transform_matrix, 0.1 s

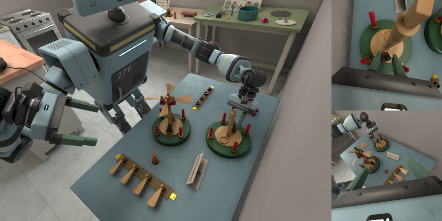R 380 -383 380, 51 62 -59, 77 -64 -1, 110. L 634 72 90, -5 -45 -89, -99 11 0, 31. Base. Camera 740 -486 700, -48 53 -70, 80 59 -10
right matrix: 0.386 0.769 0.510 0.380 0.449 -0.639 0.624 -0.383 0.806 -0.012 -0.592 0.380; gripper: 0.110
left matrix: -0.100 -0.994 -0.047 0.634 -0.887 0.111 -0.449 0.072 0.452 -0.003 -0.892 0.090; gripper: 0.031
base: 0.000 0.000 0.000

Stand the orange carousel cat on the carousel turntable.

left matrix: -0.100 -0.994 -0.047 0.632 -0.886 0.111 -0.449 0.074 0.452 -0.003 -0.892 0.091
